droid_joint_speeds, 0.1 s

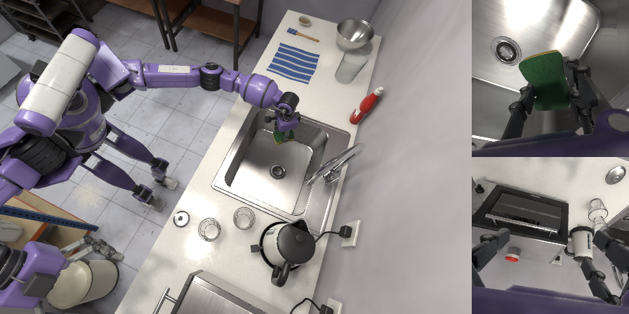R joints 145 115 -79 116 -80 87 -148, 525 -377 1261, 57 2 -82, -3 100 0, 128. L joints 94 58 -48 44 -109 85 -139, 776 407 901, 13 6 -99, -59 81 -3, 49. Torso joints 403. Camera 779 -197 1844, -16 38 -91, 91 42 1

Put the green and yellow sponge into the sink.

[0.00, 0.00, -0.01, -0.01, 0.00, -0.01, -0.01, 0.00, -0.18, -0.24, -0.12, -0.24, -0.03, -0.45, -0.65, 0.63, 0.000]
